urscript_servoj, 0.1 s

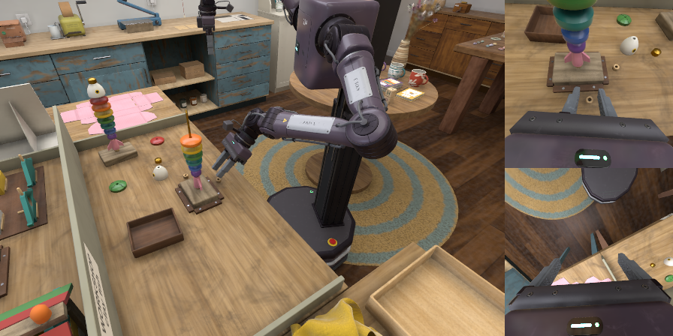R joints -35 138 50 109 -78 36 146, 460 -220 308, 1 -1 -100, -1 100 -1, 110. L joints 6 69 -44 129 -7 -67 -87, 458 287 54, 67 22 -71, 31 -95 0, 34. Torso joints 722. Camera 434 1017 626, -10 -78 -61, -99 12 0
servoj([-0.6089, 2.4097, 0.8670, 1.8971, -1.3671, 0.6268, 2.5504]) # right
rq_move(0) # right
servoj([0.0960, 1.2130, -0.7642, 2.2503, -0.1162, -1.1765, -1.5157]) # left
rq_move(177) # left
set_torso([0.722])

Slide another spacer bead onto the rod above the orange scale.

servoj([-0.6088, 2.4098, 0.8677, 1.8986, -1.3672, 0.6271, 2.5520]) # right
servoj([0.1559, 1.1784, -0.8754, 2.2195, 0.0187, -1.2098, -1.5943]) # left
